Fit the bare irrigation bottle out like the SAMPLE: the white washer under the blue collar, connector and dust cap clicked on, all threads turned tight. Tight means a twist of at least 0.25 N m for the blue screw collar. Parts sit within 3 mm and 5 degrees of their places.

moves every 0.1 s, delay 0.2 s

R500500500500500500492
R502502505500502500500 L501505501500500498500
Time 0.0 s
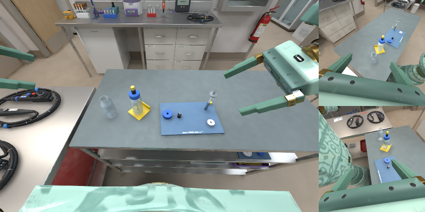C553 R547553304425566506502494600110e620574270 L409552322563563546546517413110e366561240

R505507512499506499481 L503514502501500495500
R509512522498511498500 L506527505502500490500
R512517531498515498484 L509540508503501486500
R514520536498518498500 L511548509503501483500
R515521537498519498486e498506496 L511550509503501482500
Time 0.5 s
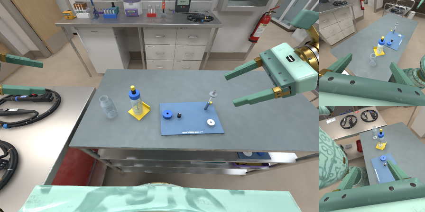C553 R549557311427567513514496599072e621574268 L411560324570554547548514413110e369569239

R516522537498519497500e497507498 L512550509502500482500
R516523537498518497490e496506499 L513548510502500483500
R516527536498519497500 L513540508502500487500
R515530535498519498496 L511527506501500492500
R514533532498519498500 L507515503501500496500
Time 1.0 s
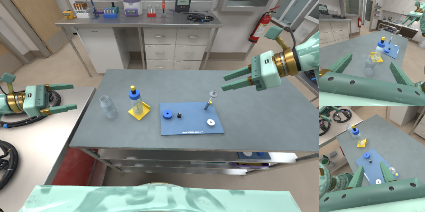C553 R558570331438572532545499589046e620577266 L418586329584526548549502413110e385592235

R513536529498518497500 L502505501
R511532523498515498500 L500501500500500500500
R507524515499511499500e491512499
R504514508500506499500 L500499499
hold
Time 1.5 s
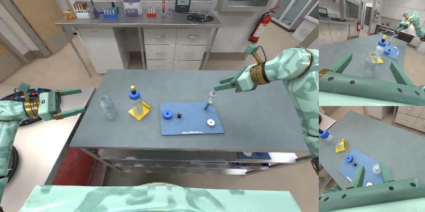C553 R564587346453576545570501572042e617583265 L420592330585521548549500413110e389597235

R500501500500501499500
R500500500
hold
R500504501 L504505502
R499511502500500500497 L512513504
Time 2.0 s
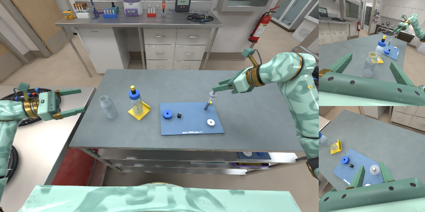C553 R565590347456576547573500569042e615585265 L420592330585521548549500413110e389597235

R499516502 L522523508e516513505
R499516502500500501496 L530532512e522516508
R499514502 L534534514e523515509
R499512502500500500497 L535532514500500500486e522514511
R499509501 L530525513e519511511
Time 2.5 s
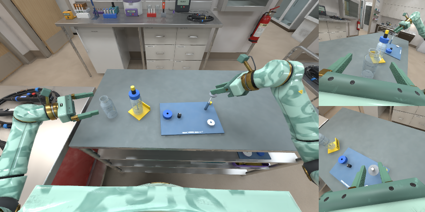C553 R564597348455576547572500569035e614587263 L430603335585521548549500413110e395601237

R499505500 L523517511
L514509507
R500500499 L506503502
hold
R500500500500500500468 L499500499500500500460
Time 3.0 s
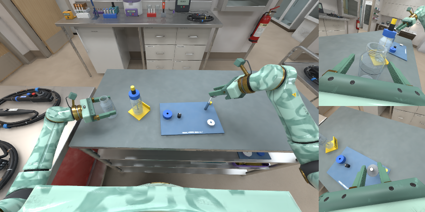C553 R564600349455576547572500569032e612589262 L443613341585521548549500413096e404606242

L499500500500500500460
R500500499500500500500 L500500500500500500460
L500499500500500500460
L500499500500500500490
L500499500500500500490
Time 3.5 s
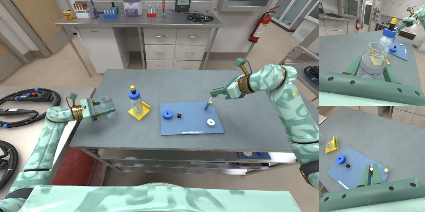C553 R564600349455576547573500569008e612589262 L443613341585521548549500413057e404606242

L500499500500500500490
R500494500 L503494498500501500500
R500484500 L507485495500502500500
R500474499 L513481485500504500500
R500468499 L519482472500507500500
R499466498e503486514 L524488461500510499500e499501479
R498465498 L528495454500512499500e501501476
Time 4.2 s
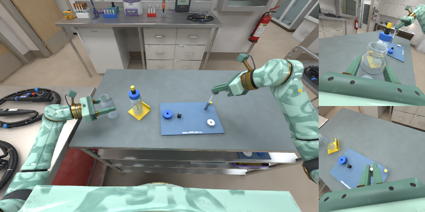C553 R564594349456576547573500569008e614586264 L446608338587521545546500411057e403606241

R487465494500497500500 L533499454500513499500e501501479
R473466487500493500500 L539500459500515500500e502501488
R462468482500491500500 L546500471500515500500e506504503
R457470480500491500500 L552500483500515500500e511506517
R455476479500491500500 L553500493500514500500e516507528
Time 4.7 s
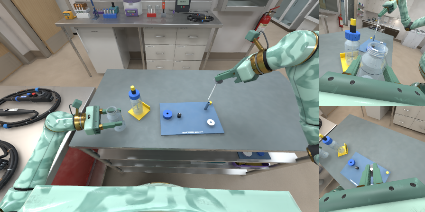C553 R558575346454576545569500572008e614578273 L462606316594521526526500404057e403607231

R453480478500491501500 L554500499500514500500e520506534
R450486476500492501500e481491523 L547506500500511500500e521506529
R449493476500493501500e480491522 L536516499500507500500
R448498475500493501500e479492520 L522520497500504500500
R448500475500494501500e475493520 L509516498
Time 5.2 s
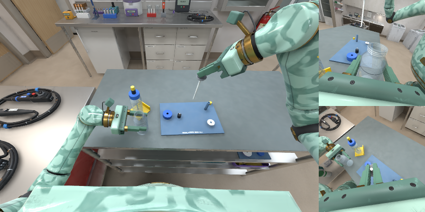C553 R533563334447576538558499582008e606572286 L490607312598521502502500400057e412610244

R449501476499495500500e474491521 L502510499
R448502476500494500500e471489521
R449502476500494501500e471487519
R450501476500495501500e469484519
R459501480499496501500e472486515
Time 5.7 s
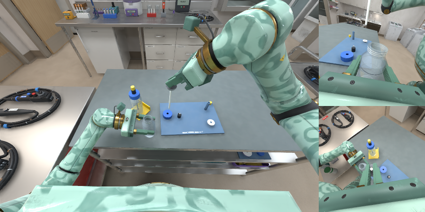C553 R506563322444577532549499587008e593566298 L496613311598521498498500400057e416611245

R469501486499496501500
R482500492
hold
hold
R500501500
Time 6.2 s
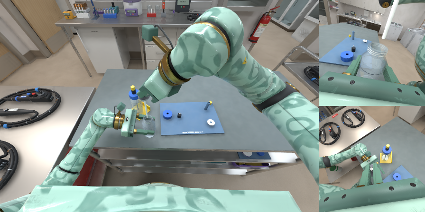C553 R486564313442577527542500591008e579560305 L496613311598521498498500400057e416611245

R501509502e506503497
R502520503e512505495 L500501500
R502532502
R501540501
R500544500500500501500
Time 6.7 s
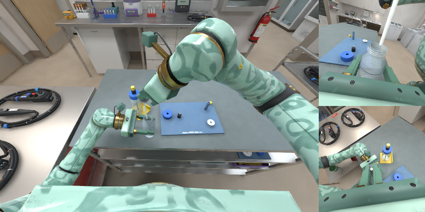C553 R486568313442576527542500591008e581562304 L496613311598521498498500400057e416611245

R500544500
R500536500
R500525500
R500514499
hold
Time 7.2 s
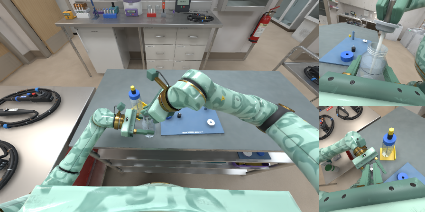C553 R486590314441576527542500591008e586575296 L495613311598521498498500400057e416611245

hold
R500499500
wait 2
R501500500
R502501500
R502502500
R501502500
